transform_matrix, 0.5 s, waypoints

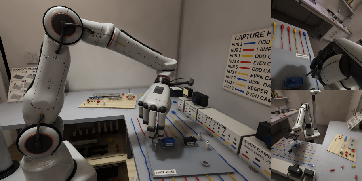R 362 -269 85, -15 -2 -99, -94 -31 15, 0, tips 21 58 175, 34 75 178, 8 79 178, -14 61 79, -31 60 72. Base. Camera -17 -500 380, 71 65 -27, 67 -74 0
matrix: 0.310 -0.939 -0.150 0.362 -0.950 -0.311 -0.020 -0.269 -0.028 0.148 -0.989 0.085; gripper: 0.000; thumb: 0.021 0.058 0.175; index: 0.034 0.075 0.178; middle: 0.008 0.079 0.178; ring: -0.014 0.061 0.079; little: -0.031 0.060 0.072
base: 0.000 0.000 0.000

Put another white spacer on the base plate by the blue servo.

matrix: 0.311 -0.939 -0.150 0.359 -0.950 -0.312 -0.020 -0.267 -0.028 0.149 -0.988 0.078; thumb: 0.020 0.067 0.172; index: 0.032 0.070 0.176; middle: 0.008 0.073 0.175; ring: -0.014 0.062 0.079; little: -0.031 0.059 0.072
